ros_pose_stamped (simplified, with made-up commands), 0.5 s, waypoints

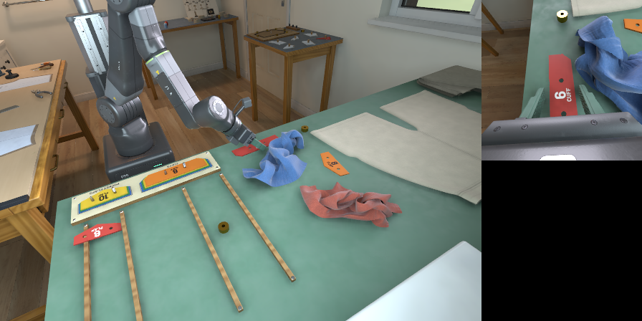R 394 394 796, -3 67 -74, 100 4 0, 59. Base. Camera 1059 56 1302, -73 30 -61, 43 90 -8
pose: {position: {x: 0.3941, y: 0.3944, z: 0.7957}, orientation: {x: -0.646, y: -0.673, z: -0.250, w: 0.258}}
gripper: {position: 0.0587}
base: {forward: 0.0000, left: 0.0000, turn_left: 0.000}

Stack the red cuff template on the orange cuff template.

pose: {position: {x: 0.3942, y: 0.3946, z: 0.7951}, orientation: {x: -0.645, y: -0.676, z: -0.246, w: 0.258}}
gripper: {position: 0.0370}
base: {forward: 0.0000, left: 0.0002, turn_left: 0.000}
